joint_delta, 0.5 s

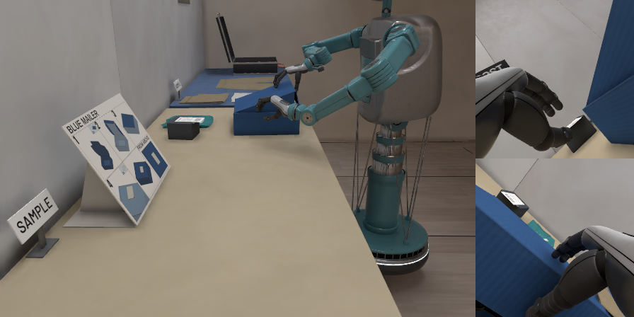R joints 80 29 -90 128 14 -99 92, 485 -68 165, 36 0 -93, 93 0 36, 82, tips 15 -2 126, 21 93 126, 4 97 125. L joints 68 60 -98 91 -99 -36 173, 596 241 120, 70 -44 -56, -48 30 -83, 29, tips 15 -25 124, 21 -69 125, 4 -69 125. Torso joints 295. Base. Camera 614 1848 503, 5 -94 -34, -100 -5 -2

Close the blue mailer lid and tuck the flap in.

R493500491502481500505497t501503501i500499500m500500500 L500500500500500500500501t500500500m500500500 B500500500
